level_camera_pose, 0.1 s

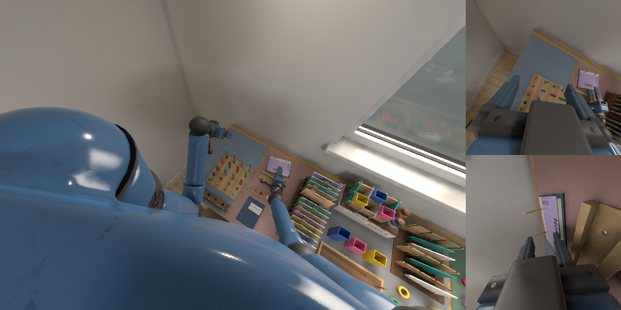R 287 882 413, 30 34 89, -11 94 -32, 40. L -65 612 494, 24 82 51, 95 -9 -31, 94. Base. Camera 1695, 0 86 52, 100 0 0
R572721353530534589489594468040 L484653373524582551595491469094 B500500500

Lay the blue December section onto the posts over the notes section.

R569716347524533591502594466014
